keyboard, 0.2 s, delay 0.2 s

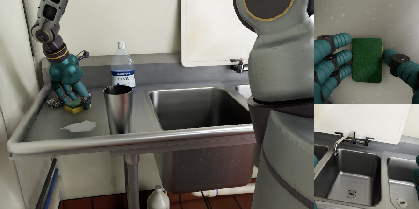R 789 135 881, -25 14 96, 95 -13 27, 202, tips 0 -119 232, 37 116 235, 0 116 235, -37 116 235. L -340 448 1089, 12 91 39, 75 18 -64, 61, tips 0 47 232, 37 -43 235, 0 -43 235, -37 -43 235. Camera 1385, 0 40 92, 100 0 0

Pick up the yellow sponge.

L> x20 thumb 0 -7 -3 index 0 4 -1 middle 0 4 -1 ring 0 4 -1
